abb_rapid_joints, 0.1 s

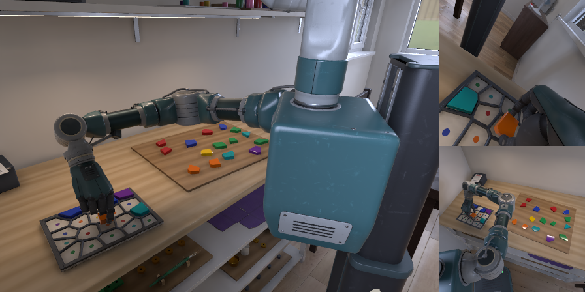R joints 81 22 -86 73 118 -92 -95, 504 5 43, 0 -1 -100, -83 55 0, 20, tips 15 22 125, 15 69 125, 7 45 63, -10 42 56, -22 42 51. Torso joints 601. Base. Camera 87 480 503, 23 -88 -42, -96 -27 2
MoveAbsJ [81.0,21.9,-85.9,73.1,118.2,-92.1,-95.3], vmax, fine, tool0;
g_MoveTo 20.2;
Set_thumb [15.0,21.6,124.6];
Set_index [14.8,68.8,125.4];
Set_middle [6.7,44.9,62.5];
Set_ring [-9.8,42.3,55.9];
Set_little [-21.9,41.7,51.1];
Set_torso [601.1];
Set_base [0.0,0.0,0.0];

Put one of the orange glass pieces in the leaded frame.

MoveAbsJ [80.0,21.7,-86.1,73.1,117.5,-91.3,-95.5], vmax, fine, tool0;
g_MoveTo 5.1;
Set_thumb [15.0,33.6,122.6];
Set_index [16.4,57.2,122.7];
Set_middle [6.8,44.9,62.4];
Set_ring [-10.8,43.3,55.9];
Set_little [-21.6,41.7,51.2];
